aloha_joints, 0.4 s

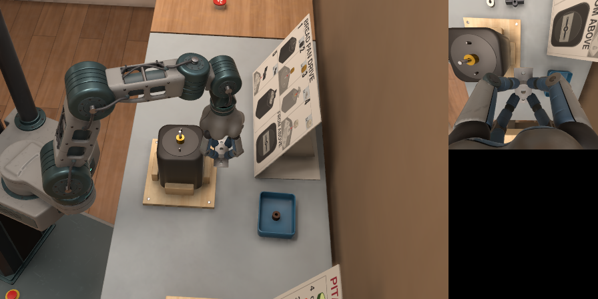R joints 9 -48 14 88 1 78 60, 526 217 203, 1 0 -100, 93 -37 1, 28, tips 0 -23 157, 24 0 157, 0 24 157, -23 0 157. Torso joints 510. Base. Camera 860 -593 1360, -22 56 -80, 91 41 3
[0.153, -0.833, 0.240, 1.536, 0.013, 1.360, 1.049, 0.17, 0.000, -0.023, 0.157, 0.024, 0.000, 0.157, 0.000, 0.024, 0.157, -0.023, 0.000, 0.157, 0.510, 0.000, 0.000, 0.000]

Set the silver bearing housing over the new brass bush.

[0.121, -0.985, -0.014, 1.760, 0.007, 1.397, 1.237, 0.08, 0.000, -0.015, 0.153, 0.010, 0.000, 0.150, 0.000, 0.009, 0.150, -0.009, 0.000, 0.150, 0.510, 0.000, 0.000, 0.000]
